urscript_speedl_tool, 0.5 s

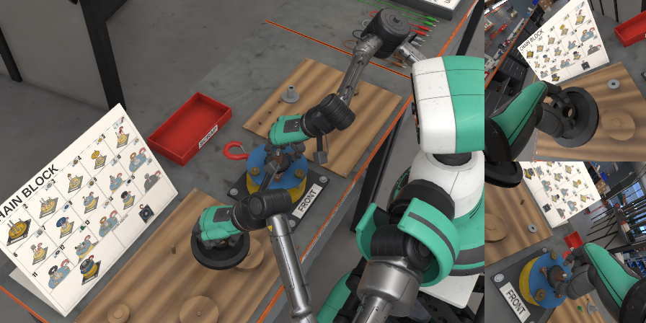R 100 986 829, 4 98 19, -98 0 20, 23, tips 15 20 124, 16 73 126, 6 43 75, -10 40 66, -21 39 60. L -47 978 589, 0 100 1, 97 0 -26, 33, tips 15 -22 124, 24 -70 125, 4 -70 125, -10 -43 56, -22 -41 51. Base. Camera 2048, 0 77 63, 100 0 0

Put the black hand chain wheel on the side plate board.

speedl(in_tool([0.041, 0.020, 0.054, 0.00, -0.01, 0.00]), a=5) # right
rq_move(194) # right
set_thumb([0.000, 0.000, 0.000]) # right
set_index([0.000, 0.000, 0.000]) # right
set_middle([0.000, 0.000, 0.000]) # right
set_ring([0.000, 0.000, 0.000]) # right
set_little([0.000, 0.000, 0.000]) # right
speedl(in_tool([-0.190, -0.036, 0.106, -0.01, 0.01, 0.00]), a=5) # left
rq_move(208) # left
set_thumb([0.000, 0.000, 0.000]) # left
set_index([0.000, 0.000, 0.000]) # left
set_middle([0.000, 0.000, 0.000]) # left
set_ring([0.000, 0.000, 0.000]) # left
set_little([0.000, 0.000, 0.000]) # left
set_base([0.000, 0.000, 0.000])
